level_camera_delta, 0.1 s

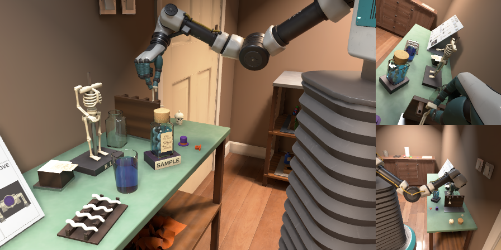R -110 241 1028, 7 98 -19, -63 -10 -77, 0, tips 15 37 125, 16 58 125, 7 44 68, -10 40 61, -21 40 55. Base. Camera 427, 1 34 94, 100 -2 0

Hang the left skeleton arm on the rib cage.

R490466504503520498501t501507498i501494498m500500497r500501498l500501499 B500500500
